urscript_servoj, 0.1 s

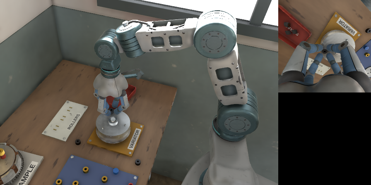R joints 68 -84 20 96 0 63 -76, 503 -48 95, 0 0 -100, -3 100 0, 23, tips 0 -21 157, 21 0 157, 0 21 157, -21 0 157. Torso joints 486. Camera 130 449 764, 34 -64 -69, -86 -52 5
servoj([1.1944, -1.4608, 0.3498, 1.6839, -0.0085, 1.1063, -1.3296])
rq_move(219)
set_thumb([0.000, -0.021, 0.157])
set_index([0.021, 0.000, 0.157])
set_middle([0.000, 0.021, 0.157])
set_ring([-0.021, 0.000, 0.157])
set_torso([0.486])

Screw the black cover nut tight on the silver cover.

servoj([1.1865, -1.4520, 0.3488, 1.6926, -0.0099, 1.1005, -1.8090])
set_thumb([0.000, -0.020, 0.157])
set_index([0.022, 0.000, 0.157])
